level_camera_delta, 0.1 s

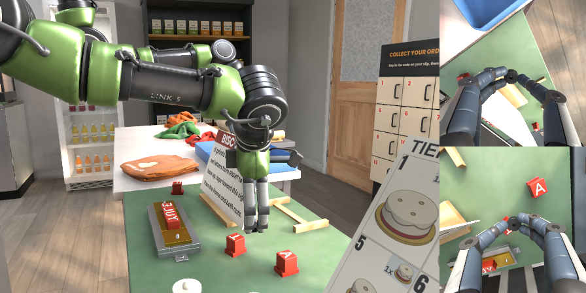R 56 256 547, 2 100 0, 4 0 -100, 16, tips 0 -17 145, 12 16 146, -12 18 146. L 71 170 919, 1 100 1, 95 -1 -32, 16, tips 0 16 145, 12 -17 146, -12 -17 146. Base. Camera 328, 0 21 98, 100 2 0

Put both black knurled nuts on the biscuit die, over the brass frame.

R474494504500473501485t500508497i500494498m500495499 L482444467500502501485t500493498i500506498m500505498 B500500500
